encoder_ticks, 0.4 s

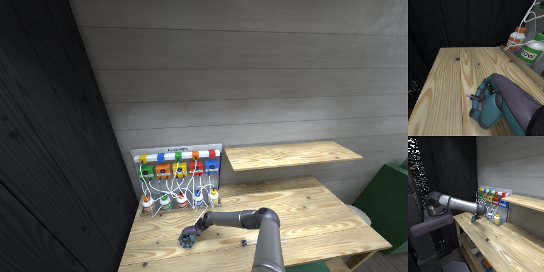R joints 32 108 55 76 -34 33 -50, 458 202 24, -46 25 -85, 48 88 0, 0, tips 18 35 106, 18 57 108, 6 44 66, -9 40 58, -21 39 53. Torso joints 916. Base. Camera 34 142 1010, 87 -11 -47, -13 -99 0
2416,3272,2669,2912,1659,2423,1476,0,18,35,106,18,57,108,6,44,66,-9,40,58,-21,39,53,916,0,0,2048

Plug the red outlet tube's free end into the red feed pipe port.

2420,3243,2672,2934,1666,2427,1492,0,20,54,94,24,37,94,7,44,64,-10,42,56,-20,40,52,916,0,0,2048
